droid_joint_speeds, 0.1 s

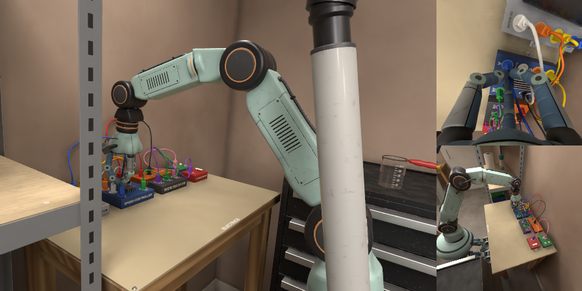R joints -6 20 79 -1 65 20, 551 56 75, 9 1 -100, 97 -25 9, 2, tips 0 -9 145, 8 4 145, -8 4 145. Torso joints 127. Base. Camera -112 595 356, 53 -83 -19, -83 -55 8

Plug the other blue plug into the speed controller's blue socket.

[-0.01, 0.02, 0.06, 0.00, -0.08, 0.01, 1.00, 0.000, 0.000, 0.000, 0.000, 0.000, 0.000, 0.000, 0.000, 0.000, 0.000, 0.000, 0.000, 0.00]
